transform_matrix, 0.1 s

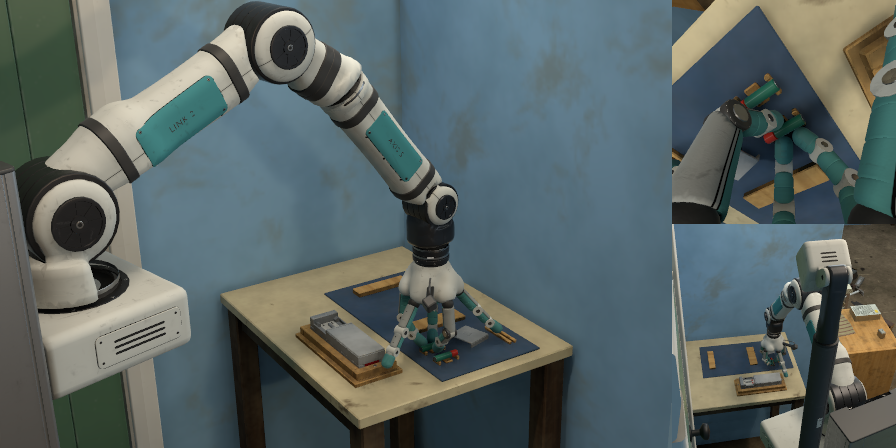R 653 -82 17, 0 0 -100, 24 97 0, 15, tips 0 -15 144, 111 -36 131, 10 13 145, -9 12 145, -108 -35 133. Camera -486 -1097 828, 63 69 -36, 72 -69 -4
matrix: -0.970 0.243 0.003 0.653 0.243 0.970 -0.002 -0.082 -0.003 -0.002 -1.000 0.017; gripper: 0.015; thumb: 0.000 -0.015 0.144; index: 0.111 -0.036 0.131; middle: 0.010 0.013 0.145; ring: -0.009 0.012 0.145; little: -0.108 -0.035 0.133

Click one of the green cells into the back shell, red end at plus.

matrix: -0.970 0.243 0.003 0.653 0.243 0.970 -0.002 -0.082 -0.003 -0.001 -1.000 0.017; gripper: 0.007; thumb: 0.000 -0.010 0.143; index: 0.113 -0.037 0.129; middle: 0.007 0.010 0.144; ring: -0.006 0.008 0.143; little: -0.110 -0.036 0.131
